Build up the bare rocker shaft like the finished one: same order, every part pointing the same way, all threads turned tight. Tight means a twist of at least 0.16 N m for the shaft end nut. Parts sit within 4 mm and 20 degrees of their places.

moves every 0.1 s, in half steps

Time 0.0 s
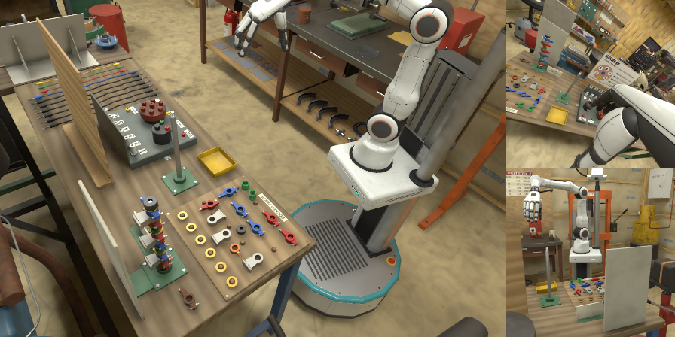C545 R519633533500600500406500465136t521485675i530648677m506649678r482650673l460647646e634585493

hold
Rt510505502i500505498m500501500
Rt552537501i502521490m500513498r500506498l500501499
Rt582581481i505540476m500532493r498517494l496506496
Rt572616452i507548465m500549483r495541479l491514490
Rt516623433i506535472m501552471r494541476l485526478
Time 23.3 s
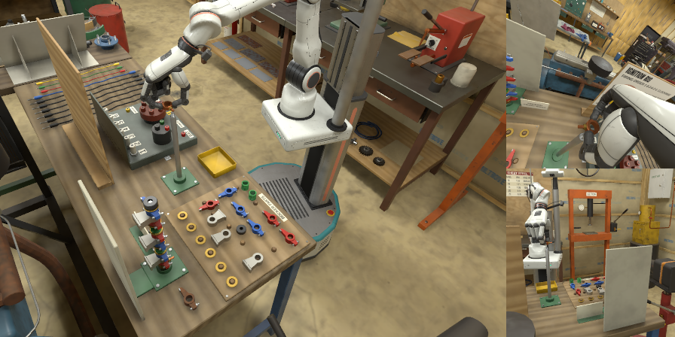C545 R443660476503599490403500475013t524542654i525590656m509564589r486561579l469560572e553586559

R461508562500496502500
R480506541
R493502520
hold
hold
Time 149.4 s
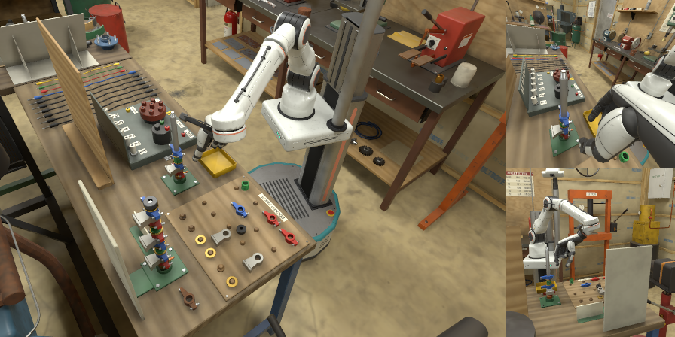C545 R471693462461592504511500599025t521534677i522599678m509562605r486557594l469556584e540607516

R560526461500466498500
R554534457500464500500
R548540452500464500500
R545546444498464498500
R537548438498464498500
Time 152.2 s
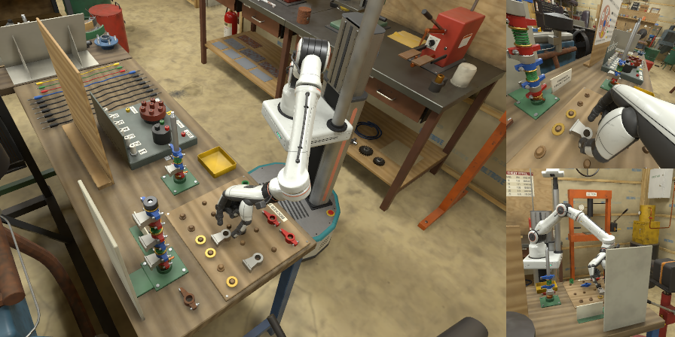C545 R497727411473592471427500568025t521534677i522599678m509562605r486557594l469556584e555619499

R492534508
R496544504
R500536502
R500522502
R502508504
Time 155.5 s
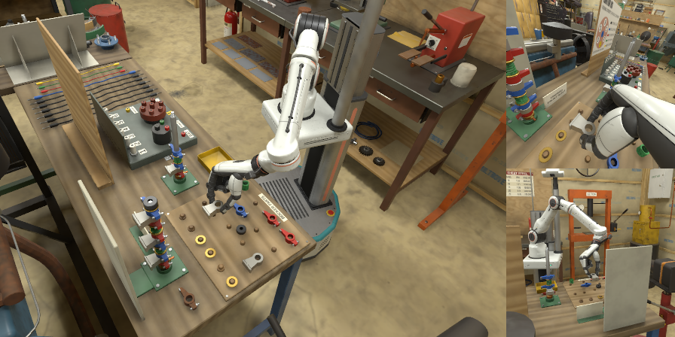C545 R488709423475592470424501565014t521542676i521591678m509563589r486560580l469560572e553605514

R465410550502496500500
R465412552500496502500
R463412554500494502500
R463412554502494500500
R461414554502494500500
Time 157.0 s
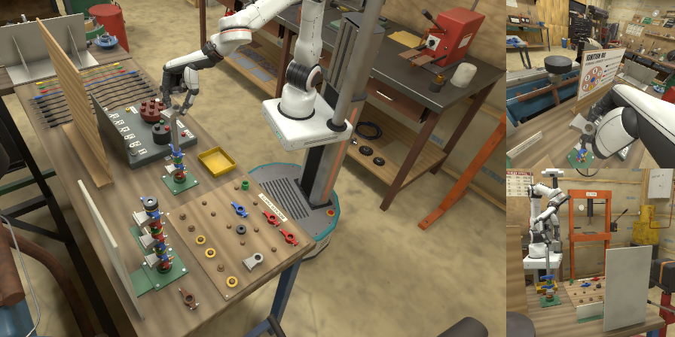C545 R451654470484592465409500541014t521542676i521591678m509564588r485561580l469560572e560585562

R474506539500488502500
hold
R500500504
R502498500
hold
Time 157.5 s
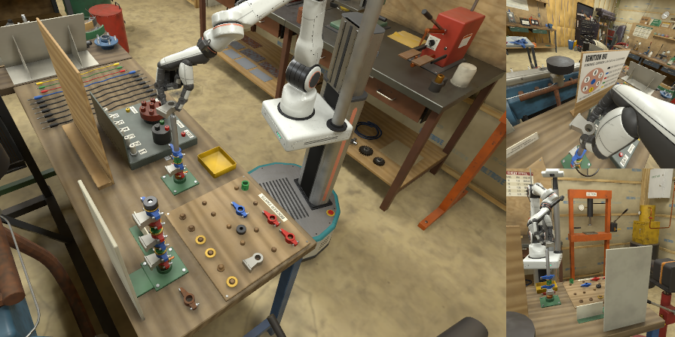C545 R448655475486592464407500536014t521542676i521591678m509564588r485561580l469560572e561585564

hold
hold
R502500502
hold
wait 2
R502512502498498500500
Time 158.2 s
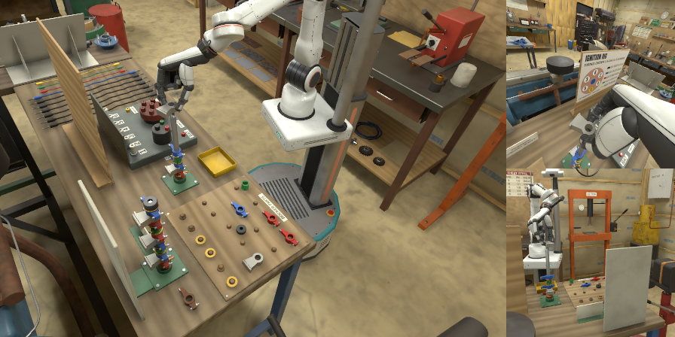C545 R448656475485592464407499536014t521542676i521591678m509564588r485561580l469560572e561585564

R504528502496498500500
R502534502
R502530502498502502500
R502532502498504500500
R502538502500508500500
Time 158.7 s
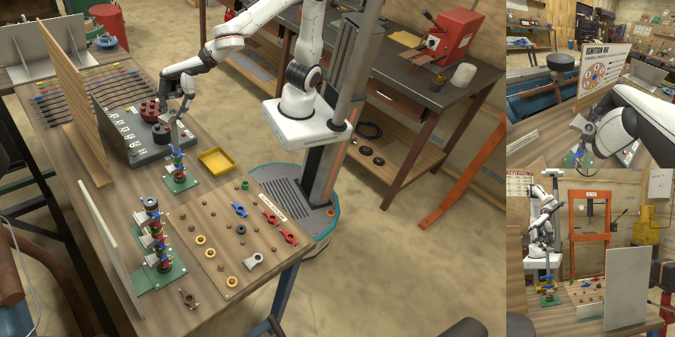C545 R448664475485591462407500537014t521542676i521591678m509564588r485561580l469560572e561585564

R504558502500516500500
R504580500500524500500
R504594500500528500500
R504598500500528500500
R504588500500526500500
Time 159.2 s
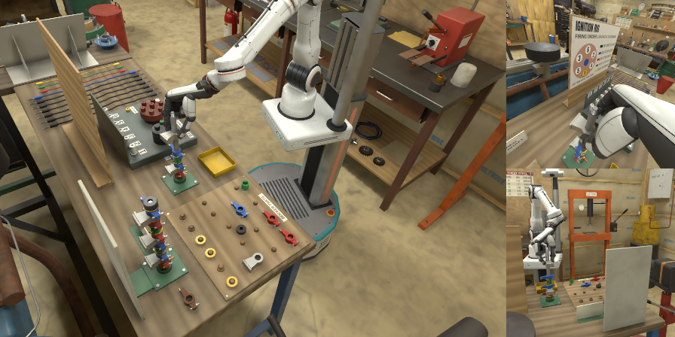C545 R448685475478591466417500555014t521542676i521592678m509564588r485561580l469560572e554587554

R504574500500522500500
R504550500500514500500
R502530502500506500500
R502512502500502500500
hold
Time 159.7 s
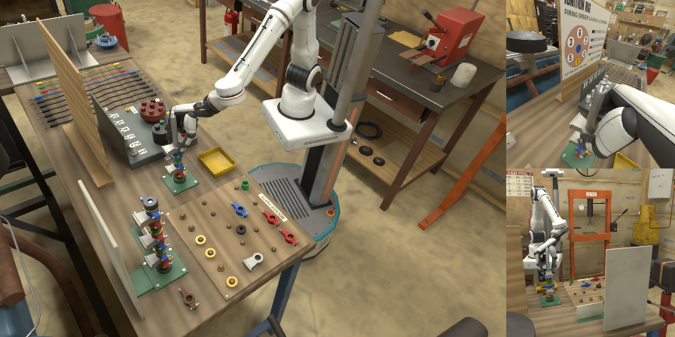C545 R448698475474591469424500565014t521543676i521592678m509564588r485561580l469560572e549589547

hold
Rt500512497i502487497
Rt500504499i501496499
Rt500499500i500501500
Rt500499500i500501500
Rt500498500i500501500
Rt500498500i500502500
Rt500494500i500504500m500499503r500499502l500499502
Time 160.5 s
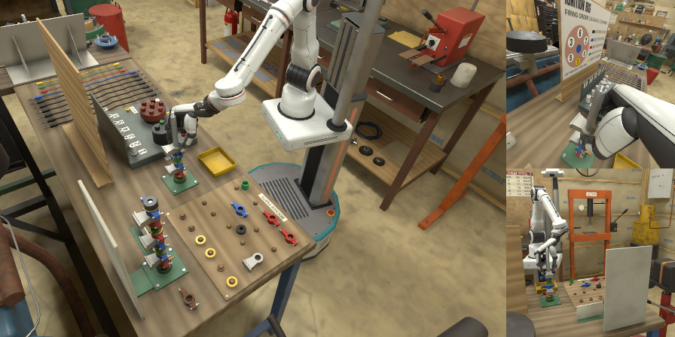C545 R448698474474591469423500564018t521540676i521596678m509564589r485561580l469560572e549589547

Ri500505500m500499508r500500505l500500504
Ri500502500m499500510r500498505l500498505
Rm499500509r501496506l501497508
R502496504m500500504r501497506l501498505
R502478504m500500503r500498505l501500504
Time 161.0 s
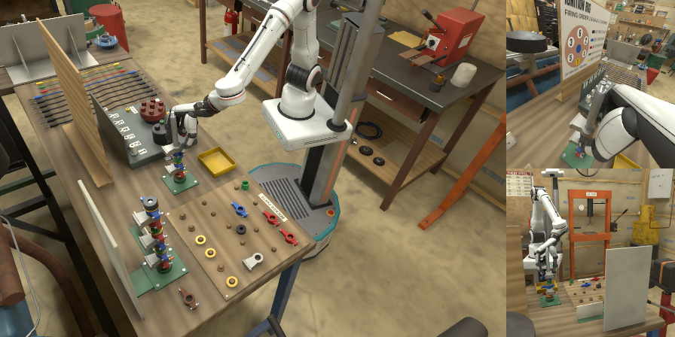C545 R448698475474591469423500564024t521535676i521599678m509563600r486557588l469556581e549589547

R504462506m500500503l501500502
R513460517500496500500r500500503l500500502
R529470527500488500500i500499500m500500503r500500503
R556480535500478500500m500500503l500499502
R580488534500470500500r500501502l501499501
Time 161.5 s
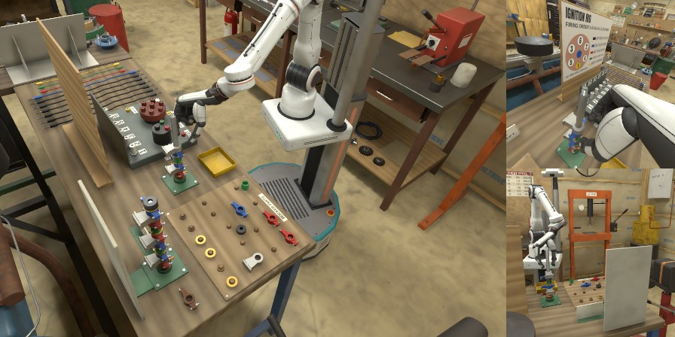C545 R457690480478591466416500555024t521535676i522599678m509562604r486556593l469556584e557586557

R597502519500466500500m500500502l501499501
R600516499500464498500
R599526479500466498500
R596532467500470498500
R592538456502472498500
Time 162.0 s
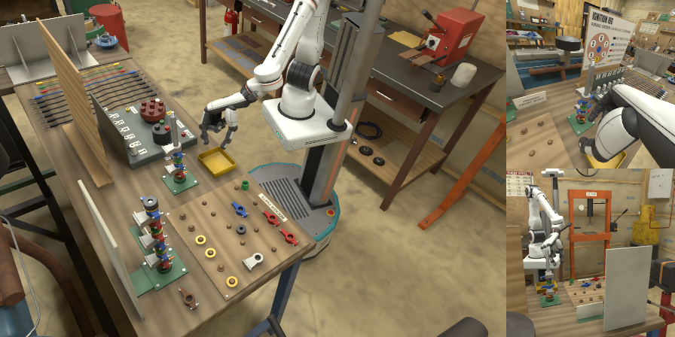C545 R482695477487591462405499530024t521535676i522599678m509562605r486557594l470556584e568585572

R587542450500474496500
R583544444500476496500
R579544440500476498500
R575546438500478498500
R573548436500478496500
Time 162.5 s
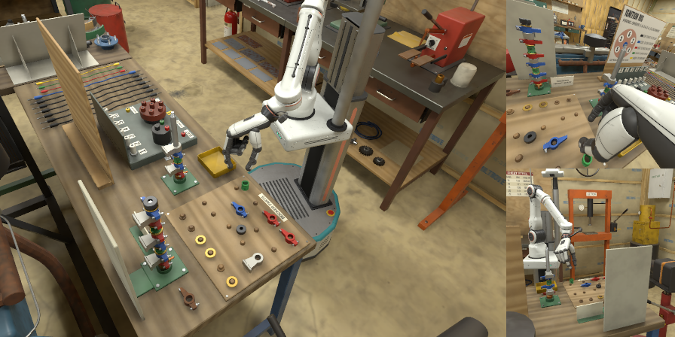C545 R506708460496592461400499507024t521535676i522599678m509562605r486557594l470556584e565585565

R571548431498480496500
R569546431498480498500
R569546431500480498500
R567546431500482498500
R567544431498482498500
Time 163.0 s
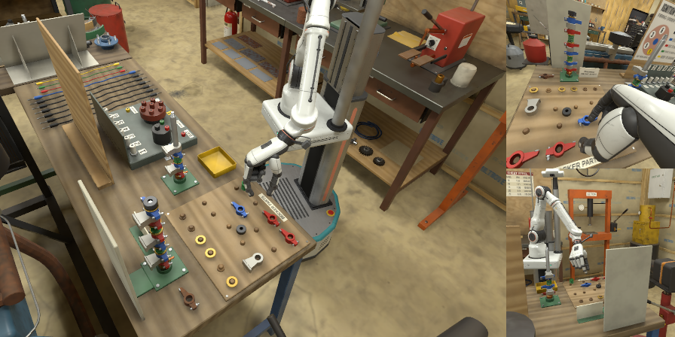C545 R523719443503592462400500492024t521535676i522599678m509562605r486557594l470556584e563588547

R569540437498482498500
R560530451498484498500
R546520466498486500500
R525510483
hold
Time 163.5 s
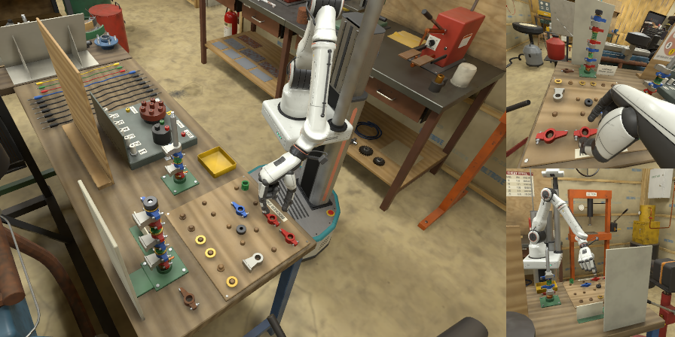C545 R537727432507592462402499479024t521535676i522599678m509562605r486557594l470556584e565591535

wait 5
R498498502
hold
hold
hold
R492508496
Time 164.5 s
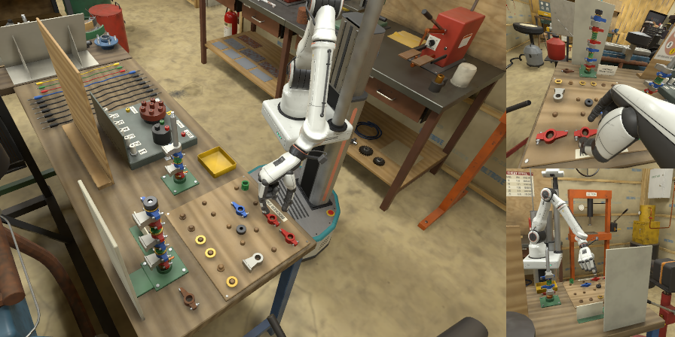C545 R537727432508592462402500479024t521535676i522599678m509562605r486557594l470556584e565591535

R486520491
R488536493
R494544498
R498538502
R500524502
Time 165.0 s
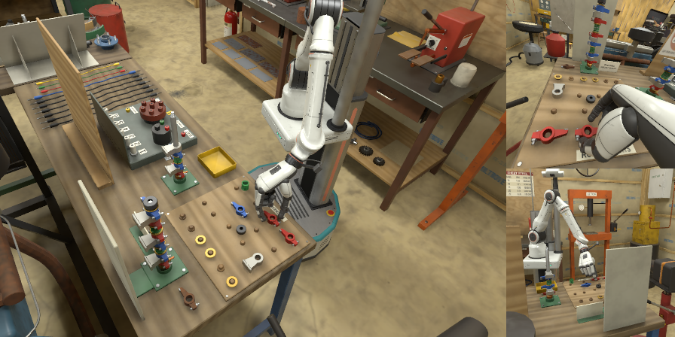C545 R535735430508592462402500479024t521535676i522599678m509562605r486557594l470556584e564595527

R500510502
hold
hold
hold
Rt500504500i500495500
hold
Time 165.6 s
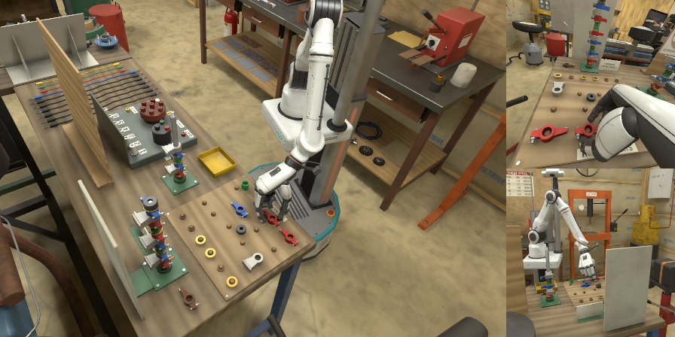C545 R535737430508592462402500479021t521537676i522597678m509562605r486557594l470556584e564596526

Rt500504500i500494500
Rt500504500i500494500
Ri500494500
Rt500503500i500494500
Rt500498500i500494500
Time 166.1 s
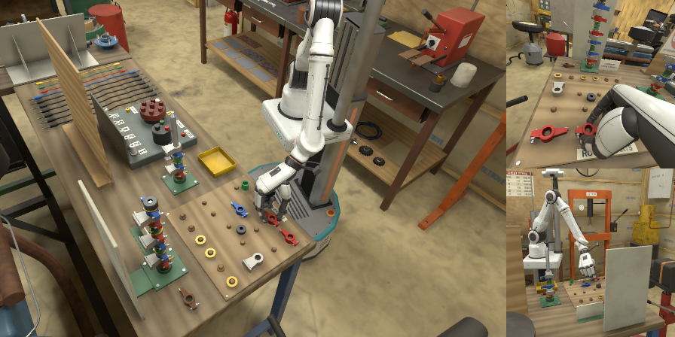C545 R535737430508592462402500479013t521541677i522589679m509562605r486557594l470556584e564596526

Rt500502500i500496499r500500499
Rt500508498i501492497m500500497r500500496l500500497
Rt501515496i502490496m500499495l501501496
R500496502r500500496
R500494502i502488497m500500495r500500496l501501496
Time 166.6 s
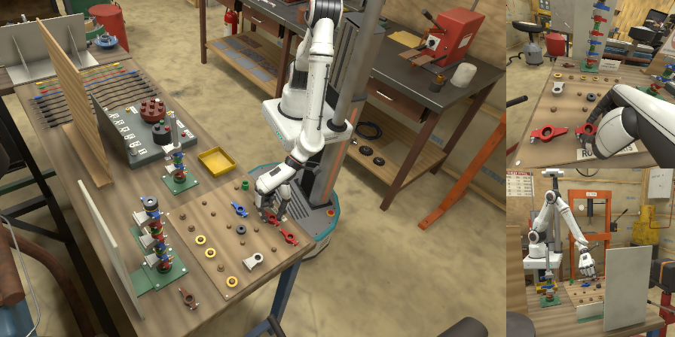C545 R535737430508592462402500479011t521543676i522588678m509561601r486557590l470557581e564596526

R500490502t501512497m500500495r500500496
R500486502r500500496l501501497
R500480502m500500496r500501496l500501497
R500472502m500500496r499501496l500501497
R494456504
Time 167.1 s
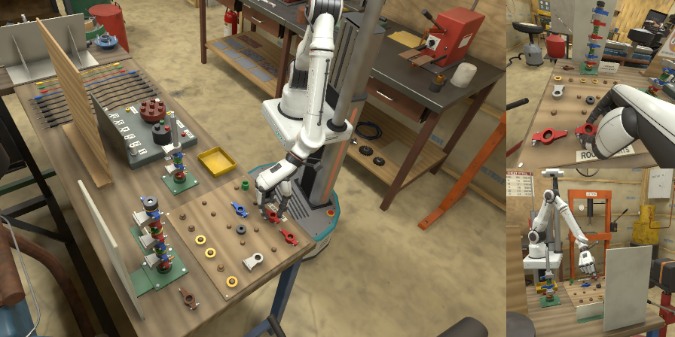C545 R535733430508592462402500479011t521542676i522588678m509562595r486558584l470558576e564594529

R486436507m500500496r499501497l500501497
R471420519
R458414532m500501497r500502498l500501498
R448414544
R446416547m500502498r500502498
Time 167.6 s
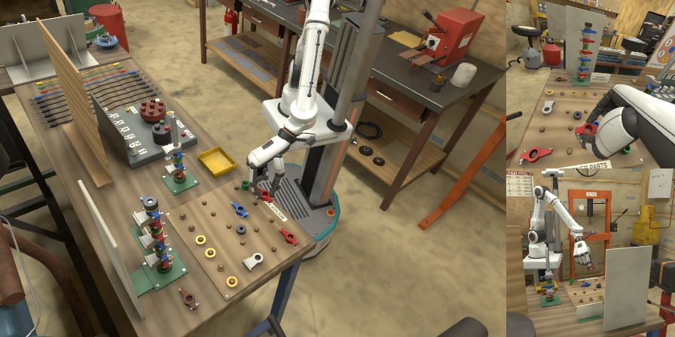C545 R525711438508592462402500479012t521542676i522588678m510563590r486560580l469559573e563587549

R446418545
R442420545
R438418543
R436418539
R434420539
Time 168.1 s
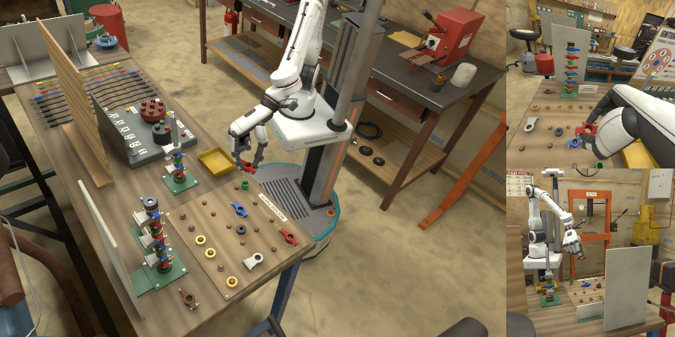C545 R509689449509592461402500479012t521542676i522588678m510564589r486560579l469559572e566585570

R430424537
R426422536
R424426536
R422428534
R420432534
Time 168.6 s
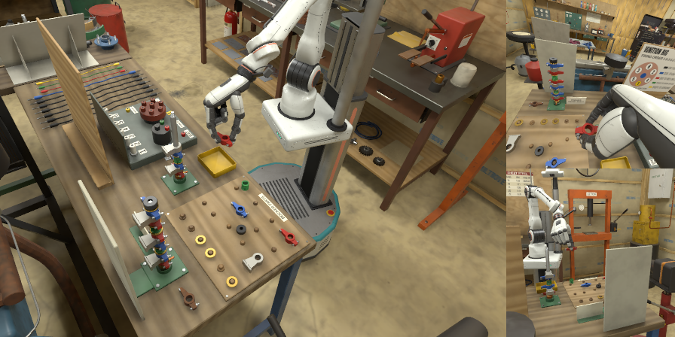C545 R491672457509592462402501479012t521542676i522588678m510564589r486560579l469559572e571585576

R416438534
R414442536
R410448536
R408454538
R406466539500500502500
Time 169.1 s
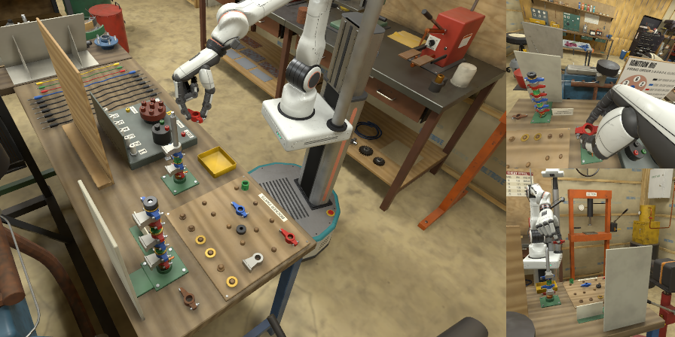C545 R465656467509592462402501478012t521542676i522588678m510564589r486560579l469559572e569585571

R406478541
R416492538
R434502533
R463506522
R485502511
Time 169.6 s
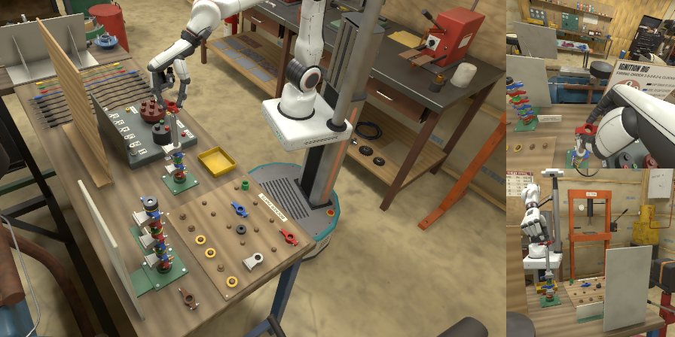C545 R447655475509592462402501478012t521542676i522588678m510564589r486560579l469559572e560585565

R500500504
hold
hold
Rt502512497
hold
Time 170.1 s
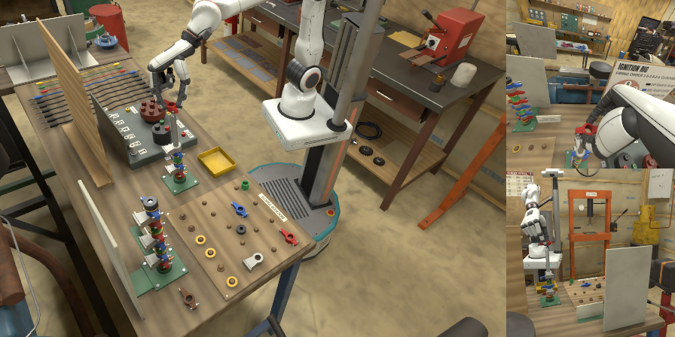C545 R447656475509592462402500478012t522542676i522588678m510564589r486560579l469559572e560585565

R502496502
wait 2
R502498502
hold
R502500502
R502514504
R502528502
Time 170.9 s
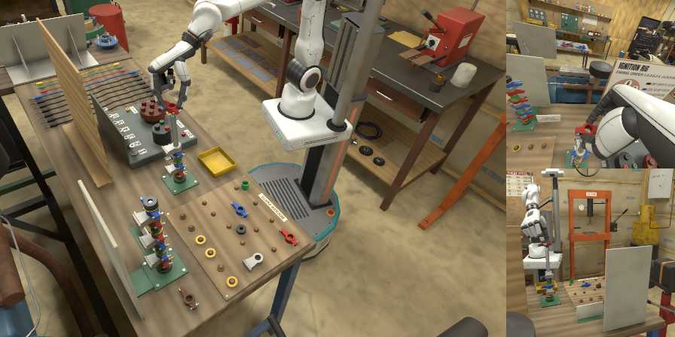C545 R448658475509592462402500478012t522542676i522588678m510564589r486560579l469559572e560585565

R502534502
R502532502
R502536504
R502548502500498500500
R500572502500496500500
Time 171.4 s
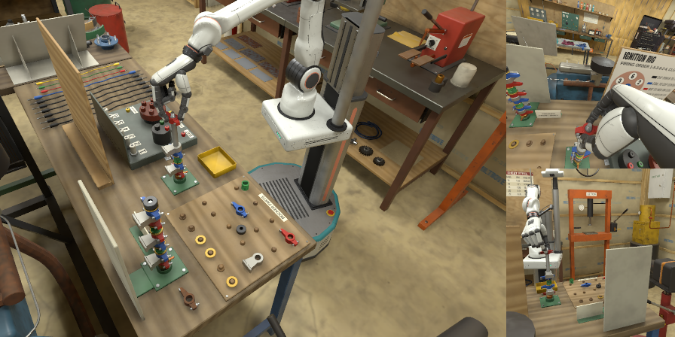C545 R448668475509592462403500478012t522542676i522588678m510564589r486560579l469559572e558585564

R500594502500496500500
R502596502
R502586504500498502500
R502562504
R502538504
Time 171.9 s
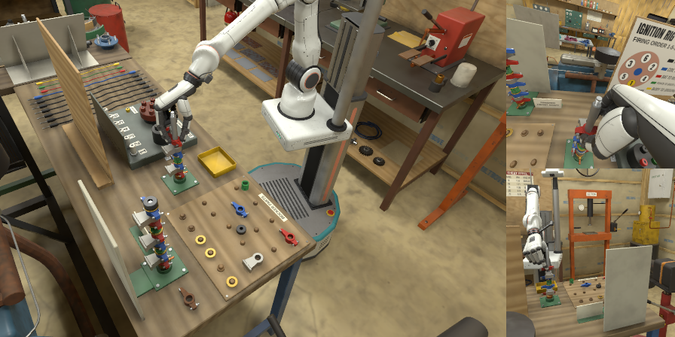C545 R447691475510592462403500475012t522542676i522588678m510564589r486560579l469559572e551587560

R502516502500500500500
hold
hold
hold
Rt501511497r500501500
Rt501504500i500497500m500499501
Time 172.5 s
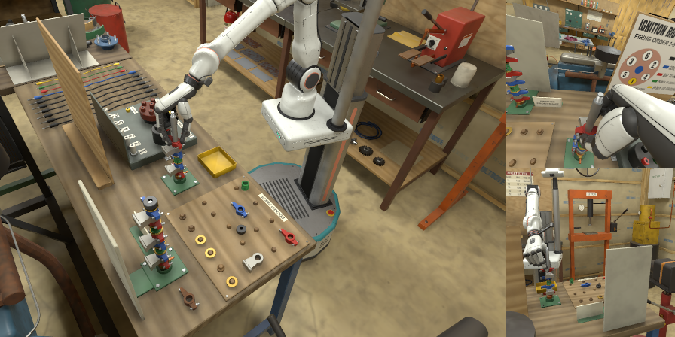C545 R447693475510592463403500475012t522542676i522588678m510564589r486560579l469559572e550587559

Rt499485504i498520504m500500503r500500502
Rt499462503i498537502m499498509l501498503
Rt498455501i498546500m499496511r500497509l501498504
Rt500457496i500537496m499498511r500497512l501497510
Ri502522496m500500509
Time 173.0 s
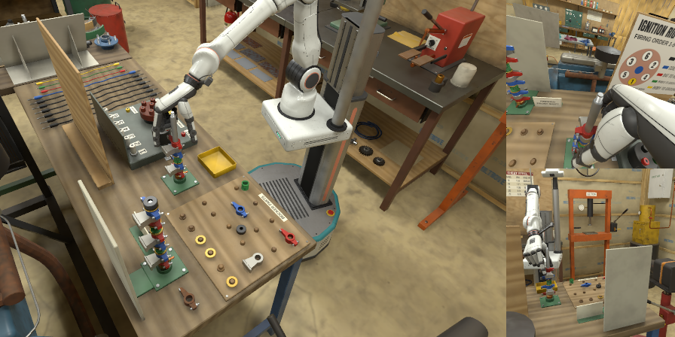C545 R447693475510592463403500475079t521497679i520635680m509560600r486558588l469557577e550587559

Rt501487497i502513497r500499506
Ri501507498l500500503
hold
R502490506t500510501i500489501
R501476512t500515502i500488502
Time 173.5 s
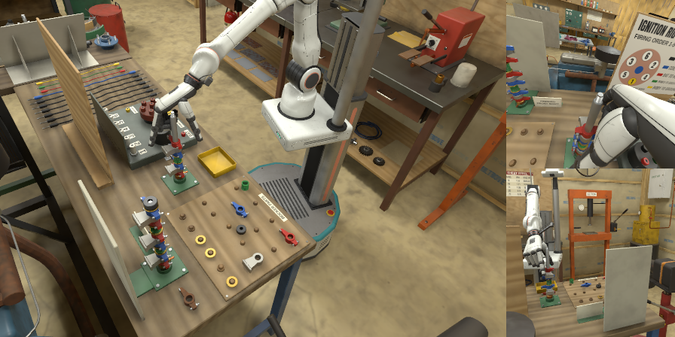C545 R448693475510592463403500475098t522485675i522648676m509562606r486557594l469556584e550587559

R507462524t500515501
R518452539t500512500i500492500
R536454548502500500500t500510500i500488500
R556462549t500511500i500489500
R570476537504500500500t500512500i500489500
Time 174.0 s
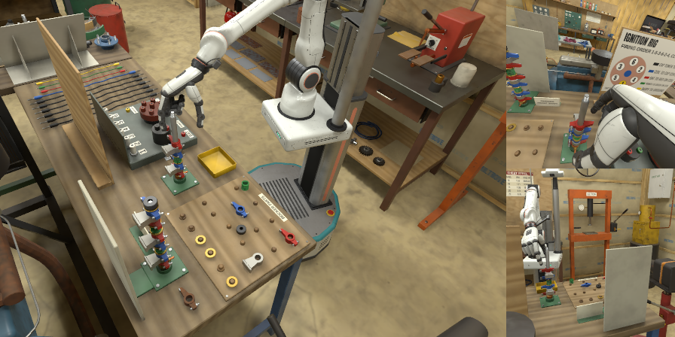C545 R455682485509592463403499475064t522508677i522626678m509562606r486557594l469556584e564585567

R579490522506500500500t500510500i500488500
R584504502506500500500t500508499i500489498
R583516486506500500500t500508494i500488490
R578528470506500498500t500509487i501488482
R570536455506500498500t500508485i501489481
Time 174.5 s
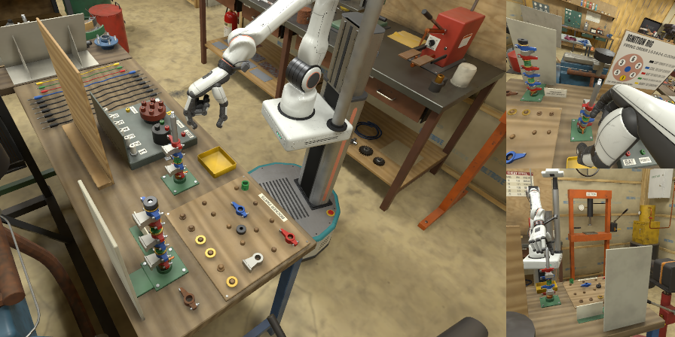C545 R476683484507594467403499477038t522524671i522606668m509562606r486557594l469556584e577586577

R561540445506500498500t500504491i502492488
R551542438t501505490i501497495
R541546436504500498500t502508492i500500499
R535548434t502511493i500498499m500500498r500500498l501500499
R525546431502500500500t500500498i500499500m500500499r499500500l501500500
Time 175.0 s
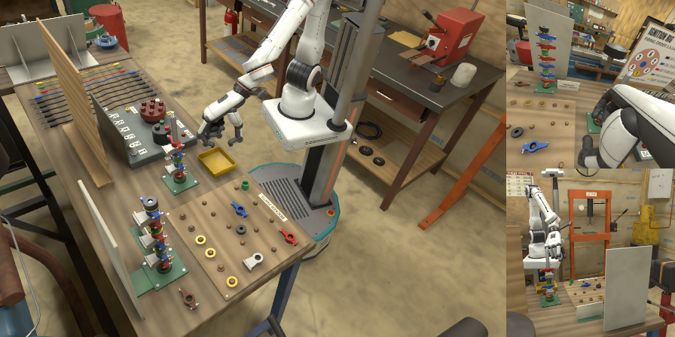C545 R487694470507596472403500477026t523533655i524599656m509562606r486557594l469556584e568585572

R520546429502500500500t500498501i500500501
R514546429502500500500t500503499i501494499m500500499r500500499l500500499
R506546428t500501500i500499500m500500501r500500501l500500501
R499546430500502502500
R495546430502502502500i499503501r500500501
